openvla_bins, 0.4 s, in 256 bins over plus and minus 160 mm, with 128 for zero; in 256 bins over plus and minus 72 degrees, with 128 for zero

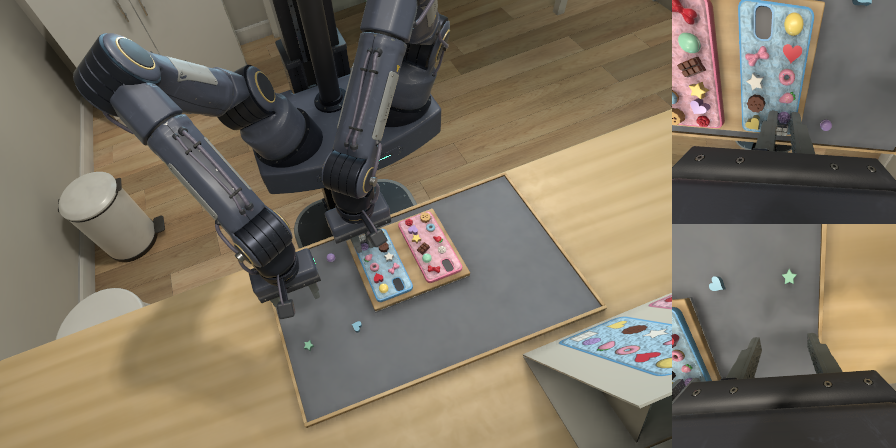R -72 141 863, 17 54 82, -93 35 -4, 58. L 56 40 916, 16 54 82, -93 37 -6, 16. Base. Camera 846, -16 -55 -82

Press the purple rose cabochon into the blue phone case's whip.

128 128 128 128 128 128 135 129 130 132 128 128 129 72 128 128 128
